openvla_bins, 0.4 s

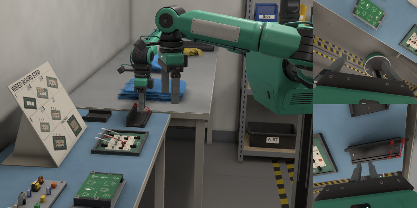R -59 7 2126, -2 97 26, 13 -26 96, 22. L 38 -29 1459, -1 96 27, -20 -27 94, 110. Base. Camera 653, 1 -96 -27

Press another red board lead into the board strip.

141 119 189 128 128 128 51 128 128 128 128 128 128 255 128 128 128
